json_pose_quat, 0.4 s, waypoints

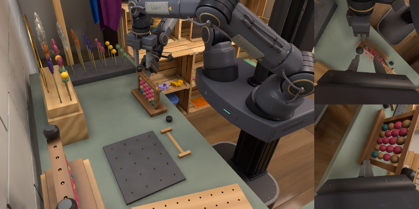R 376 -275 35, 55 46 -70, 53 45 71, 0. L 400 -231 166, 0 0 -100, -60 80 0, 42. Base. Camera 737 580 612, -36 -72 -60, -90 44 1
{"right": {"position": [0.376, -0.275, 0.035], "rotation": [0.165, 0.388, 0.837, 0.350], "gripper": 0.000}, "left": {"position": [0.400, -0.231, 0.166], "rotation": [0.000, -0.317, 0.948, 0.001], "gripper": 0.042}, "base": [0.000, 0.000, 0.000]}

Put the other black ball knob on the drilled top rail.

{"right": {"position": [0.377, -0.275, 0.030], "rotation": [0.163, 0.389, 0.838, 0.347]}, "left": {"position": [0.394, -0.174, 0.160], "rotation": [0.000, -0.454, 0.891, 0.001]}}
